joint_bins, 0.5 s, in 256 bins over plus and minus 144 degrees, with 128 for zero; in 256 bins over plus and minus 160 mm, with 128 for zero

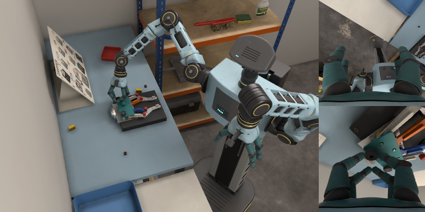R joints 40 128 -77 108 -40 41 21, 289 -553 98, 38 18 -91, -44 90 0, 26, tips 19 -22 131, 19 21 130, -19 8 127, -19 -8 127. L joints 162 15 -136 59 -26 115 -60, 412 167 532, 0 0 -100, 0 -100 0, 112, tips 19 66 131, 19 -66 131, -19 -66 131, -19 66 131. Torso joints 713. Base. Camera 996 350 1375, -49 -43 -76, -67 74 2

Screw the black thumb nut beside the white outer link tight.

132 115 133 113 120 158 87 74 128 127 128 128 130 128 128 138 131 128 117 131 128 128 128 128 128 128 128 255 128 128 128 128 128 128 128 128 128 128 128 128 128 128 128 128
